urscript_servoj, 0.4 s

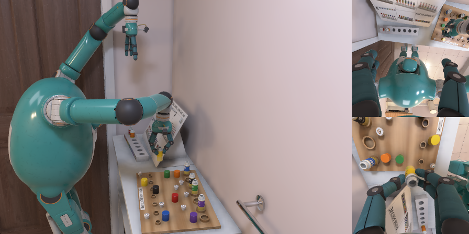R joints 89 76 -77 112 -79 85 60, 406 -260 137, -6 0 -100, -99 9 6, 17, tips 0 -17 145, 12 17 147, -12 16 146. L joints 148 37 -84 62 -42 114 -24, 340 -4 529, 0 0 -100, 0 -100 0, 126, tips 0 75 145, 12 -74 147, -12 -74 147. Torso joints 486. Base. Camera 30 -1487 723, 32 89 -32, 94 -33 3
servoj([1.5533, 1.3272, -1.3486, 1.9555, -1.3758, 1.4838, 1.0419]) # right
rq_move(222) # right
set_thumb([0.000, -0.017, 0.145]) # right
set_index([0.012, 0.017, 0.147]) # right
set_middle([-0.012, 0.016, 0.146]) # right
servoj([2.5840, 0.6397, -1.4666, 1.0757, -0.7312, 1.9883, -0.4161]) # left
rq_move(0) # left
set_thumb([0.000, 0.075, 0.145]) # left
set_index([0.012, -0.074, 0.147]) # left
set_middle([-0.012, -0.074, 0.147]) # left
set_torso([0.486])
set_base([0.000, 0.000, 0.0000])

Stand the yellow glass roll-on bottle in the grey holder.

servoj([1.6397, 1.0187, -1.3612, 1.9463, -1.3817, 1.4832, 1.3189]) # right
rq_move(252) # right
set_thumb([0.000, -0.006, 0.141]) # right
set_index([0.012, 0.007, 0.143]) # right
set_middle([-0.012, 0.008, 0.143]) # right
servoj([2.5739, 0.6392, -1.4684, 1.0770, -0.7314, 1.9838, -0.4195]) # left
set_torso([0.487])
set_base([0.000, 0.000, 0.0002])
